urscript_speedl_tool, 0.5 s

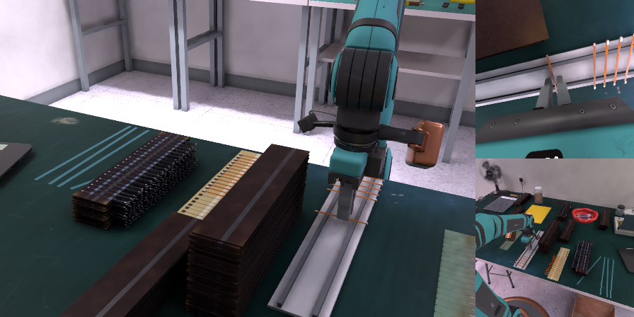R 183 440 659, 0 100 0, 43 0 90, 10. Camera 470, 1 47 88, 100 -1 0

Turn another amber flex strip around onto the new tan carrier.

speedl(in_tool([0.000, -0.002, 0.007, 0.00, 0.00, -0.01]), a=5)
rq_move(232)
